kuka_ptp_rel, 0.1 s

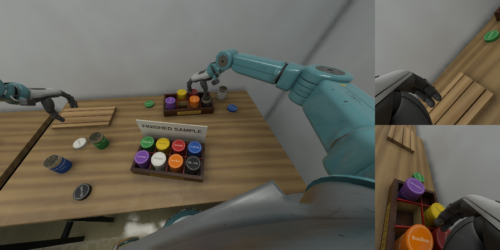R joints 85 47 -82 75 90 -49 -12, 623 -257 108, 1 2 -100, 80 60 2, 67, tips 15 6 125, 21 88 125, 4 88 125. L joints 94 46 -90 65 91 -50 -4, 657 316 143, 0 0 -100, -92 38 0, 65, tips 15 -7 125, 22 -87 125, 4 -86 125. Torso joints 307. Base. Head -20 51. Camera 139 -26 516, 58 -22 -78, -35 -94 0

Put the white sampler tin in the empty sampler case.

R: PTP_REL {A1 0.47, A2 0.80, A3 -0.65, A4 0.90, A5 -3.07, A6 0.35, A7 5.39}
R: GRIP(67.6)
L: PTP_REL {A1 0.00, A2 -0.04, A3 0.00, A4 -0.05, A5 0.01, A6 -0.01, A7 -0.01}
L: GRIP(64.7)
